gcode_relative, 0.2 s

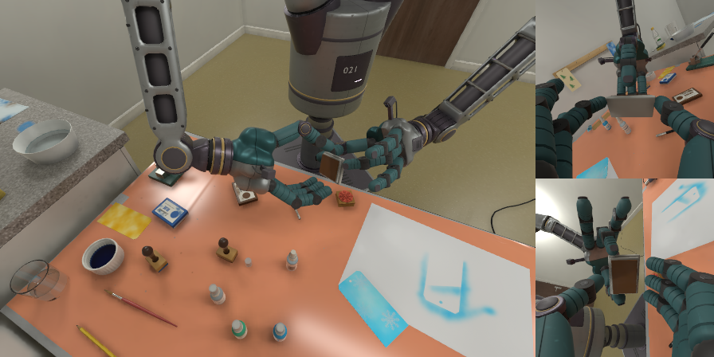R 570 -344 204, 16 93 -32, 47 -36 -81, 79, tips 0 -55 232, 37 52 235, 0 52 235, -37 52 235. L 574 -286 211, 9 -99 5, -82 -10 -56, 91, tips 0 72 232, 37 -125 232, 0 -47 234, -37 -125 232. Camera 937 -599 685, -60 19 -77, 33 94 -2

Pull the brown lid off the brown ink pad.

T1 G91 G1 X1.5 Y13.2 Z-4.6
T2 G91 G1 X0.0 Y0.1 Z0.0 A0.0 B0.0 C0.0 S76.0
